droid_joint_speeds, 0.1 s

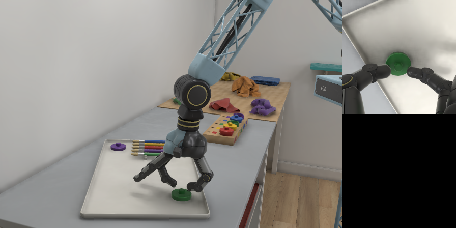R joints -26 53 -12 96 14 30 37, 738 205 33, 5 -3 -100, 86 -50 5, 29, tips 0 -27 158, 30 123 158, 0 25 160, -30 125 157. Torso joints 553. Base. Camera 962 1181 510, -18 -95 -25, -98 18 4

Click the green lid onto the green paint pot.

[0.02, 0.07, 0.02, -0.03, 0.01, -0.04, -0.01, 0.86, 0.000, 0.049, -0.001, 0.000, 0.000, 0.000, 0.000, -0.030, 0.000, 0.000, 0.000, 0.000, 0.000, 0.000, 0.000, 0.00]
